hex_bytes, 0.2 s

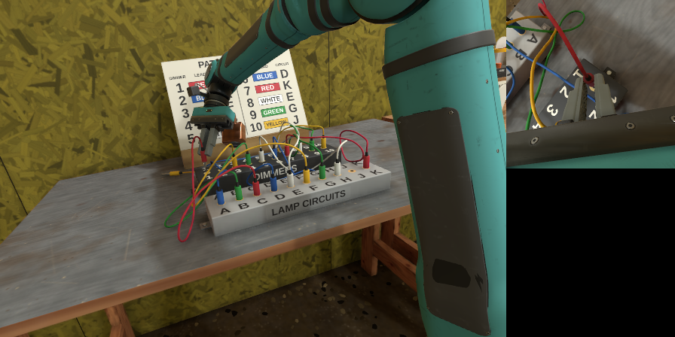R -151 209 694, -26 77 -59, -91 0 40, 12. Camera 312, -4 36 93, 99 11 0

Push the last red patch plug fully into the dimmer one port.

7DD800833800800800FFF
